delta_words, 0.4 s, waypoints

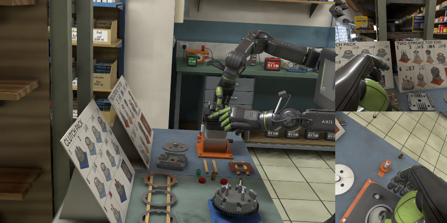R 223 443 1634, -18 92 -35, -5 35 94, 47, tips 15 16 124, 21 78 126, 4 78 126, -13 78 122, -28 80 109. L 209 397 1284, -46 62 63, 86 48 15, 67, tips 15 9 124, 15 -103 125, 6 -43 74, -10 -40 66, -21 -39 60. Base. Camera 611, 1 27 96, 100 -5 0

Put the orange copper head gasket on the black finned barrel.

R up 6t500500500i500500500m500500500r500500500l500500500 L right 0 open 1t500501499i500500500m500500500r500500499l500500500 B500500500
